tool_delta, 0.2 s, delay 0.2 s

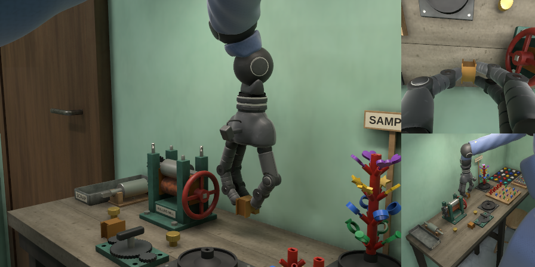R 95 264 858, -2 100 3, -68 -4 73, 21, tips 0 -22 176, 15 22 177, -15 22 178. Camera 1172, 0 15 99, 100 1 0

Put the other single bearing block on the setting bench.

R500497530501499500485t500519492i500486495m500484494
